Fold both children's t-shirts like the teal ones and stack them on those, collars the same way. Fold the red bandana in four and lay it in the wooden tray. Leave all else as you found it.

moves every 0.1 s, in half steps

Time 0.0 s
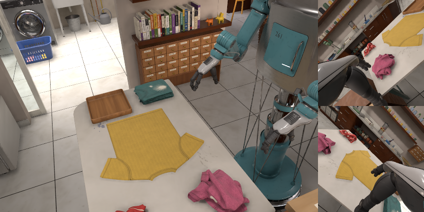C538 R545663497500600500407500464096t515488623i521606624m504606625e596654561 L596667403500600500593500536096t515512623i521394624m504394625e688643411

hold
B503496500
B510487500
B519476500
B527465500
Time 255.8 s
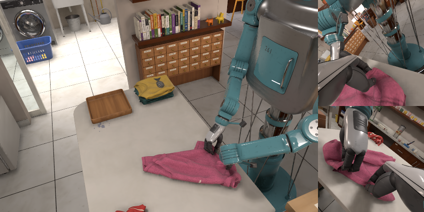C538 R551722445507599486413499451000t516543622i517557625m504552622e592664533 L561722421500600497489497401000t516455620i521441624m505441624e619646398

L500504493t502483492i499518493m500508497
L501504490m500508497
Li499518492m500509496
Lt503482491i500519492
hold
L501502494
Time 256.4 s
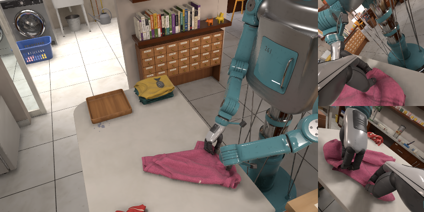C538 R551722445507599486413499451000t516543622i517557625m504552622e592664533 L560722421499600498489498401000t516455621i522442625m503443624e618646397

hold
L502504496
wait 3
R499506503502502499500 L502500496
R499504503e491498504 L503496493
R501502504e486496507 L502490492
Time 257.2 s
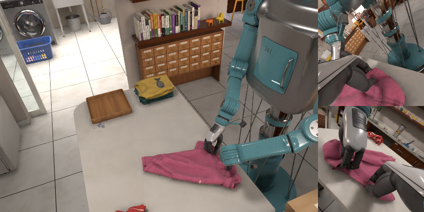C538 R551722445507599486413500451000t516543622i517557625m504552622e592664533 L561721420500600497489497401000t517455621i522442625m503443624e619646397

R499500506e486496507 L502484492500498500500
R499498506503502501500e492498505 L502478492502498499500
R497496507 L503476491502498499500
R495494510500502500500 L501472487
R494492513500504500500 L503470486502496499500t502481491
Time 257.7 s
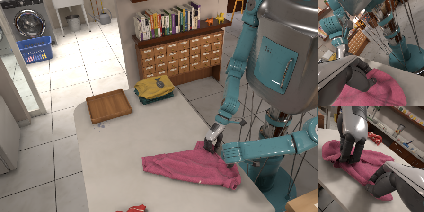C538 R551721447507599487412500452000t516543622i517557625m504552622e590664534 L561715418500600499490499400000t517455621i522442625m504445624e621645394

R495494518 L503468486
R496492512 L502470492502496499500
R494494513502502499500 L500470493
R495494515 L498472494500498500500i498519492
R494496516500502500500 L497474495500498500500
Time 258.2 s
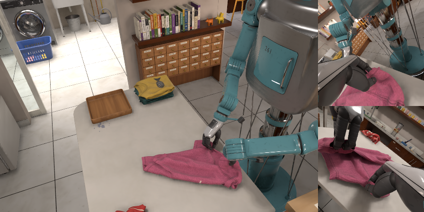C538 R549719450507599487411501454000t516543622i517557625m504552622e590664537 L561707416500600499493499400000t517455621i523442625m504446623e623643390

R493496519500504500500 L498476494500496500500
R494498523 L498478494m501506498
R493498526500502500500 L497478495502496499500
R489498531498502501500 L494478494t501481491
R487498532497502499500 L496478493500496500500
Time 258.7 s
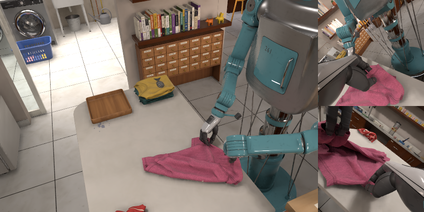C538 R547718457507599486410500457000t516543622i517557625m504552622e590665543 L560701414501600500496500400000t518455621i523442625m504447623e624641387

R487498535499502498500 L496480493i496519492
R487498539499502498500 L494482494500496500500
R487498542499504498500 L493482497i498520492
R485498543 L495482496500496500500
R483500544497502499500 L494484494500496500500t501480490m500506497
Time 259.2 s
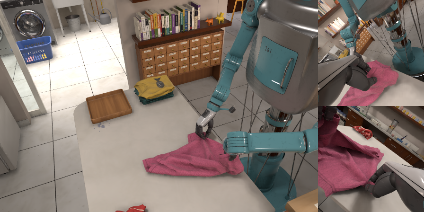C538 R543718468508599485409501459000t516543622i517557625m504552622e589665552 L559696413501600499500499400000t520455621i523442626m504450622e624639386

R483500544497502499500 L494486494500496500500i497520491
R485500543497502499500 L492488495t499479490
R487500539499502498500 L493490497500498500500i499521491
R489500534499502498500 L493492497500498500500
R490500528 L496494498500498500500m501503499
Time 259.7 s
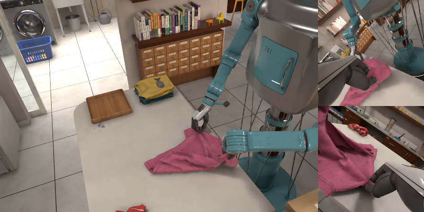C538 R540718478508598483408501460000t516543622i517557625m504552622e589664562 L557694412501600499502499400000t518454621i517442625m504450622e623638385

R493500522 L496496498500498500500
R494500516498502501500
R497500509
hold
hold
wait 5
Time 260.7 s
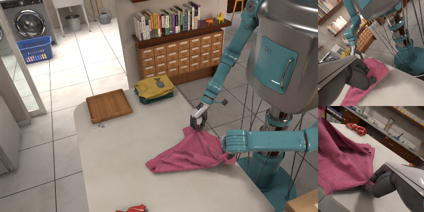C538 R539718480508598482408500461000t516543622i517557625m504552623e589664565 L557693412501600499503499400000t519454621i517442625m504450622e623638385

R500498500 L500504500
Re498512501 L500514500e501522504
Re495524503 L500524500e503538508
Re493532504 L500530500e502548506
Re491532504 L500532500e501548504
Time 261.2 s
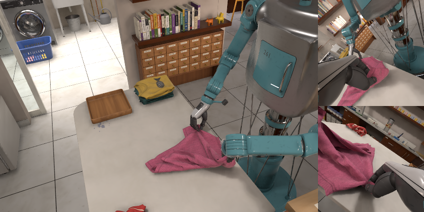C538 R539718480508598482408500461000t516543622i517557625m504552623e588668565 L557699412501600499503499400000t519454621i517442625m504450622e623644386

Re491534504 L500536500e501550504
Re489536502 L500538500e501548504
Re491534501 L500534500e501544502
R498500501e491528501 L500528500e501538502
Re493520500 L500520500e501528502
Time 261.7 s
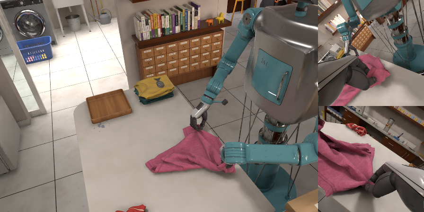C538 R538718481508598482408500461000t516543622i517557625m504552623e586676566 L557707412501600499503499400000t519454621i517442625m504450622e623656387

R500502500 L500512500e501518504
L500504500
hold
hold
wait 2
R496502505502498499500 L496508498506500501500
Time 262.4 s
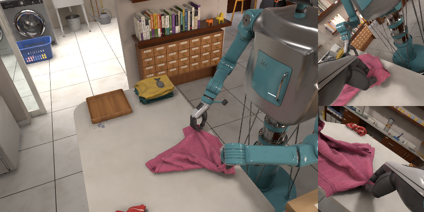C538 R538718481508598482408500461000t516543622i517557625m504552623e586678566 L557708412501600499503499400000t519454621i517442625m504450622e623658388

R490502511503494501500 L491514494513502501500
R485504517503492501500 L486522490520502501500
R483506521503492501500 L484528487524504501500
R482506524503492501500 L482530488526504500500
R482506524504492502500 L482528488524504501500
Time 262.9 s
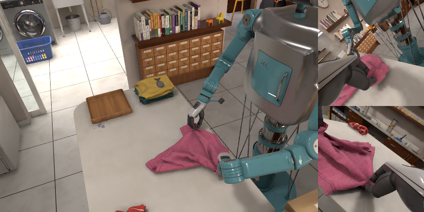C538 R535719485508599485411501455000t516543622i517557625m504552622e583675570 L553714410500598518500518402000t519454621i517442625m504450622e616658392

R484504520504492502500 L485526488522504500500
R488504515501494502500 L490520492516502499500
R494502509500496500500
hold
hold
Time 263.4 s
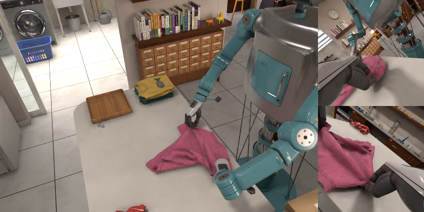C538 R532720488508599487413500451000t516543622i517557625m504552622e581674573 L551718409500596529499529404000t519454621i517442625m504450622e606652397

L502502499500500500500
hold
hold
hold
Lt500484492i503519492m500501499
L500500500497500499500t498500499i503507497m500492502
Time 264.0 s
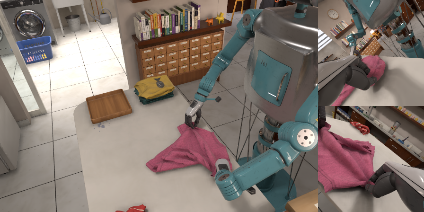C538 R532720488508599487413500451000t516543622i517557625m504552623e581674573 L551718409500596529499529404000t520454622i520442626m504450622e606653397

Lt496518502i502491499m500485502
L500500500496500501500t495525503i501485500m500481503
L499500498494500502500t496525502i501483500m500484501
L499498498493500500500t499513501i501491501m500490501
L500498500493500500500t500504500i500498500
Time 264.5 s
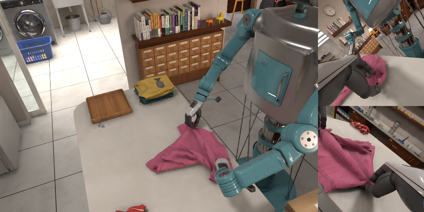C538 R532720488508599487413500451000t516543622i517557625m504552622e581674573 L551718408501597524499524403038t515480624i521426625m504428625e608654396

L500500500493500500500
L499500498493502500500t500499500
L498498497493500500500
L499498498491500501500
L501500497491500501500
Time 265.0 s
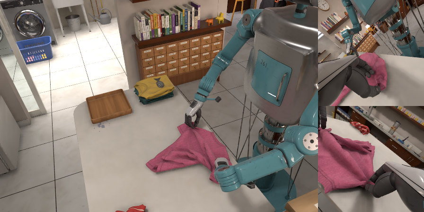C538 R532720488508599487413500451000t516543622i517557625m504552622e581674573 L551718408500599517498517401038t515480624i521427625m504427625e610655394

L499500496493500500500
L500500493493500500500
L497500488491500501500
L498502482490498499500
L497500478490498499500
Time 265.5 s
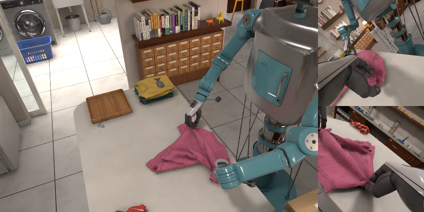C538 R532720488508599487413500451000t516543622i517557625m504552623e581674573 L551718404501600509499509400038t515480624i521427625m504427625e611655393

L497500478489498502500
L497500478489498502500
L497502478491496501500
L497500481493496500500
L497500485494496499500
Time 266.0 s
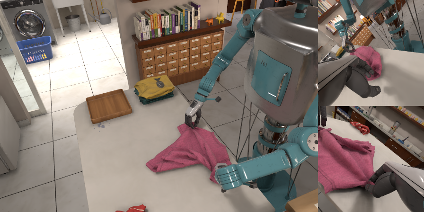C538 R532720488508599487413500451000t516543622i517557625m504552622e581674573 L550718398500600501501501400038t515480624i521427625m504427625e612654391

L497498492497494499500
L499494498498492501500
L501486502500490500500
L503476505500486500500
L504468507500482500500
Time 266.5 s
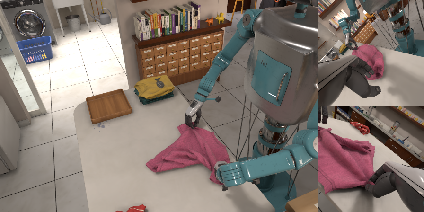C538 R532720488508599487413500451000t516543622i517557625m504552623e581674573 L550714398500600500511500401038t515480624i521427625m504427625e616655389

L505464508500480500500
L505462511502478499500
L505462511502476499500
L505466511500474500500
L506472513500472500500
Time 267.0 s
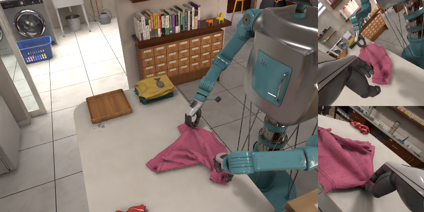C538 R532720488508599487413500451000t516543622i517557625m504552623e581674573 L551705401500600500532500405038t515480624i521427625m504427625e625656385

L506482513500472500500
L505492511501474502500
L506498513503476501500
L508500512502474499500
L509500513500474500500
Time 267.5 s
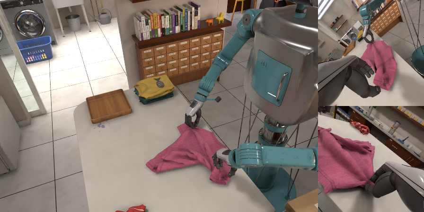C538 R532720488508599487413500451000t516543622i517557625m504552623e581674573 L553703404500600500554500416038t515480624i521427625m504427625e633659384

L507500514501472502500e532506494
L506500517501472502500
L509500518500472500500
L509500518500472500500
L509500518501470502500
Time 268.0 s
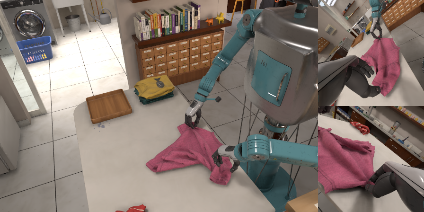C538 R532720488508599487413500451000t516543622i517557625m504552623e581674573 L555703409499600500574501433038t515480624i521427625m504427625e641661384

L508500519501468502500
L509500521503468501500
L510500522501468502500
L513502523501468502500
L513500523501468502500
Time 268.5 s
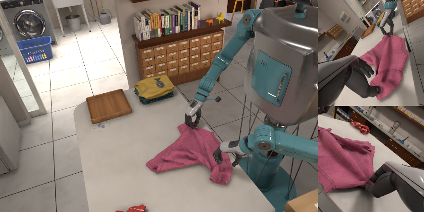C538 R532720488508599487413500451000t516543622i517557625m504552623e581674573 L558703414498600501590503457038t515480624i521427625m504427625e648665387

L511500524501466502500
L512500526500466500500
L512500526500464500500
L512500526501464502500
L511500524499466503500
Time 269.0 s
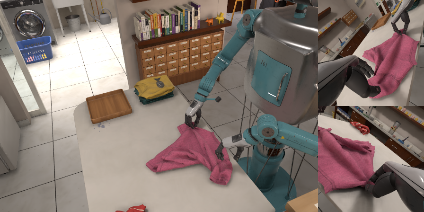C538 R532720488508599487413500451000t516543622i517557625m504552623e581674573 L561703421496600501599504488038t515480624i521427625m504427625e653672395

L510500520499472503500
L509500518498476501500
L507500514500482500500
L505500511500488500500
L503502505500494500500
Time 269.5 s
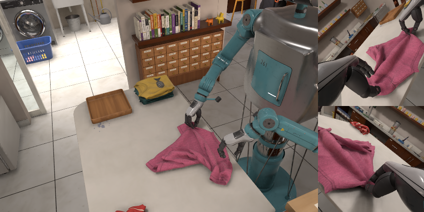C538 R532720488508599487413500451000t516543622i517557625m504552623e581674573 L562703425495600500600505506038t515480624i521427625m504427625e655676404

hold
hold
L499506506503500498500t500501500i500499500m500499500
L500514512508500497500
L502524518511500495500
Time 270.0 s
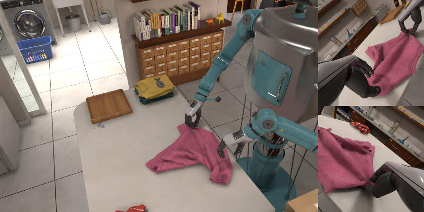C538 R532720488508599487413500451000t516543622i517557625m504552623e581674573 L563705427496600504600503506039t515480624i521426625m504426625e655677405

L503532519513500494500
L500538519512500497500
L501542516511500498500
L499546510509500499500
L499546506507500500500
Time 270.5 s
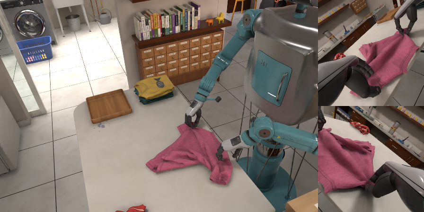C538 R532720488508599487413500451000t516543622i517557625m504552623e581674573 L563716431499599513600500506039t515480624i521426625m504426625e657678408

L499542503
L501532502503500501500
L500518500
hold
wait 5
L500502500
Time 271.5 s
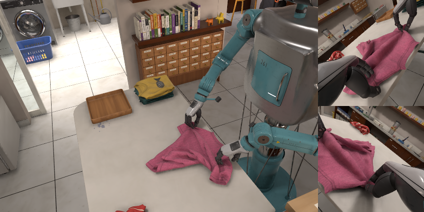C538 R532720488508599487413500451000t516543622i517557625m504552623e581674573 L563721431499599515600500506039t515480624i521426625m504426625e658678409

L501504502
L501506502
hold
L498504501
hold
L501504502
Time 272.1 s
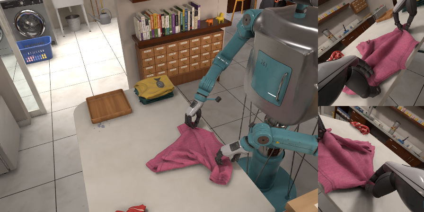C538 R532720488508599487413500451000t516543622i517557625m504552623e581674573 L562722431498599515600501506039t515480624i521426625m504427625e658679409

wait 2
Lm499498501
hold
L500504500t500498500i500501500m500499501
Lt501493499i500505499m500502500
Lt500498500i500502500m501500500
L500504500t500493499i500505499m500502500
L500504500t500502501i500499501m500500501
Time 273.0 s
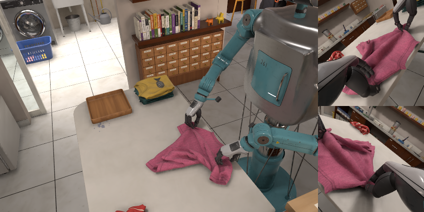C538 R532720488508599487413500451000t516543622i517557625m504552623e581674573 L562722431498599515600501506032t515476624i521429625m504428624e658679409

L498504501t500495499i500503499m500501500
Lt501487497i500508498m500505499
L501506502t501483495i500511497m500506499
Lt502481494i499512497m500507499
L500504500t501488496m500505499
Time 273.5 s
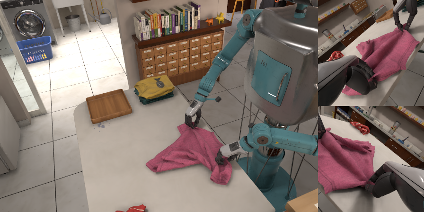C538 R532720488508599487413500451000t516543622i517557625m504552623e581674573 L562722431498599515600501506007t517459620i521440622m504434623e658679409

Lt500497500i500503500m500503500
L500504500t499503502i500500501m500501501
Lt499505503i500499502
Lt499506503i500498502m500499502
L501506502t499505502
Lt500504502m500500502
Lt500503501i500499500
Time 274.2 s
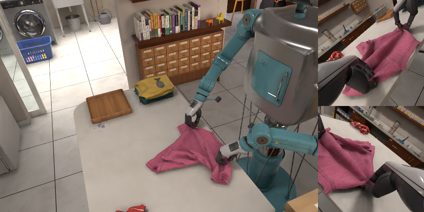C538 R532720488508599487413500451000t516543622i517557625m504552623e581674573 L561722431498599515600501506010t515464623i521440625m504438624e657679409

L503506501t500505501i500497501m500498502
L503506501t500506501i501495501m500496502
Lt500506501
Li500497500
L500506500i500498500m500495502
Lt500499500i500501500m499497502
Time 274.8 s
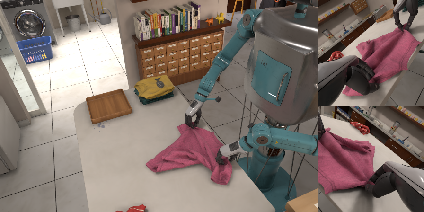C538 R533720488508599487413500451000t516543622i517557625m504552623e581674573 L561722431498599515600501506020t515471625i521435625m504438624e657679409

L500504500i500501500
L500504500i500499500
L498506501t501490498i500505499m500500501
Lt501483495i500510497m500503499
L500504500t502480493i499513496m500504499
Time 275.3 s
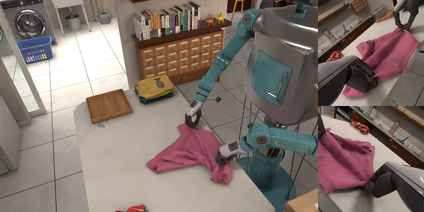C538 R532720488508599487413500451000t516543622i517557625m504552623e581674573 L561722431498599515600501506003t516459622i521443623m504440623e657679409

L500504500t502479491i499514495m500506498
L499504498t502482492i499512495m501506498
L497504499t502481492i499513495
Lt502481491i499514495m500505499
L498506501t502480491m500506499
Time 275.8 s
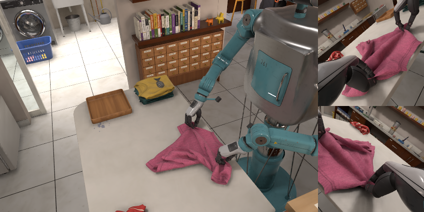C538 R533720488508599487413500451000t516543622i517557625m504552623e581674573 L561722431499599515600501506000t516457622i520443624m504443623e656679409

L497506499i500516494
L499504498t503479490m500506498
Lt503478490i500516493m500506498
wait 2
Li501517493m501506498
hold
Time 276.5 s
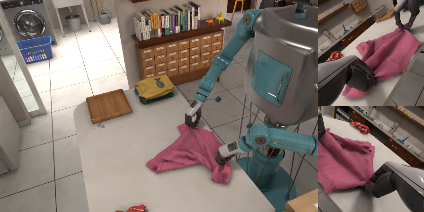C538 R533720488508599487413500451000t516543622i517557625m504552623e581674573 L560722431498599515600501506000t516458622i521443625m504444623e656679409

Lm501507498
Lt502477489
hold
Lm500507497
L501504502
R498494501 L498498501
R498486501499500503500 L496492501500498500500
R497476502 L492482498499496503500i497517493
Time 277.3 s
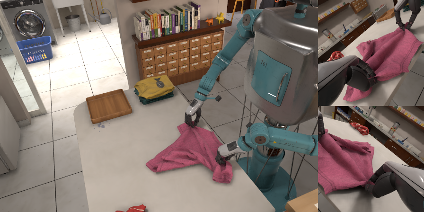C538 R532718488507599487413499451000t516543622i517557625m504552623e580673574 L560721431498599515600501507000t518457622i523443625m504446623e655679410

R497472502499498503500 L490472499499496503500t501477489
R495466503501498504500 L489466498499496503500i498518492
R493460504499498506500 L486460497498494504500
R491452504499498506500 L484456498498492504500t502476489
R488448503499498506500 L481450500498492504500m500506497
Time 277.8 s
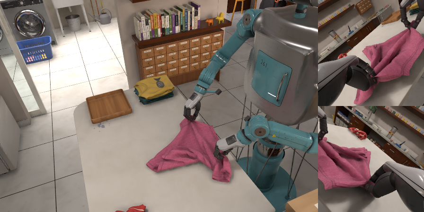C538 R530707489503599486414495449000t516543622i517557625m504552623e578672575 L556711431494599513599504513000t517457623i524444625m504446623e653679411

R486442504497498507500 L477444498499492506500
R486438504497498507500 L476438496499494506500m500507497
R483434504497500507500 L475434498497494507500i495518492
R481432503497500507500 L475432498497494507500
R478430503497500509500e469482501 L472432497497496507500t502476488
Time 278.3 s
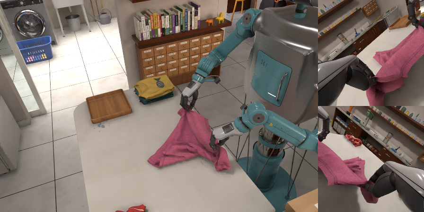C538 R526690490497599483415488449000t516543622i517557625m504552623e573668576 L549694430488599511598510518000t515456623i517442625m503448623e644679411

R475430502497502509500e468480499 L470430498498496508500i502520491
R472432501497504507500 L470430498498496508500
R471432500497504507500 L470428498498496508500
R470434498495502508500 L470430498497498507500i498520491
R467434497495502508500 L468430499497498507500
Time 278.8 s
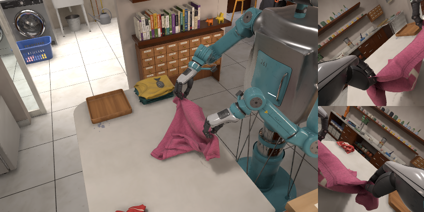C538 R518672490489597480415480452000t516543622i517557625m504552623e565664574 L541676429481598508596517521000t516455622i520442625m503448623e631676411

R466432499497504507500 L468430499497498509500
R466432499497504507500 L467430497497498509500e446470483
R466432499497502507500 L467430497498498508500e445462471
R466434499497502507500 L467430497498498508500e444460479
R466432499497502507500 L466430499498498508500e445460486
